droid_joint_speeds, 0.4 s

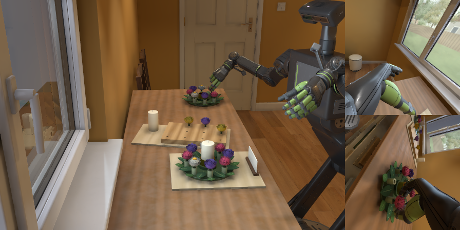R joints -34 52 78 63 93 -91 -126, 189 -742 909, 47 -40 -79, 62 78 -2, 41, tips 15 17 124, 24 73 125, 6 75 126, -10 41 58, -22 41 53. L joints 41 65 -3 142 42 -102 118, 440 329 1189, 78 -34 -53, -43 -90 -6, 96, tips 15 12 123, 21 -106 124, 4 -106 125, -13 -107 122, -28 -104 102. Torso joints 411. Base. Camera 1128 1278 1585, -30 -88 -36, -95 32 -1

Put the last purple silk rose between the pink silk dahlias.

[0.00, 0.00, 0.00, 0.00, 0.00, 0.00, 0.00, 0.45, 0.000, 0.000, 0.000, 0.000, 0.008, 0.000, 0.000, 0.005, -0.002, 0.000, -0.001, 0.010, 0.000, -0.005, 0.011, 0.00, 0.00, 0.00, 0.00, 0.00, 0.00, 0.00, 0.00, 0.000, 0.000, 0.000, 0.000, 0.000, 0.000, 0.000, 0.000, 0.000, 0.000, 0.000, 0.000, 0.000, 0.000, 0.000, 0.000, 0.000, 0.000, 0.000]
